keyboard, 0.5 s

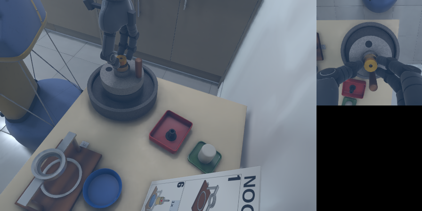R -81 403 474, -1 100 0, 41 0 91, 28, tips 0 -25 177, 15 25 178, -15 26 178. Camera 577, 6 80 60, 100 -8 0

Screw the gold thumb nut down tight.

> d2 q52 x2 thumb 0 2 0 index 0 -2 0 middle 0 -2 0
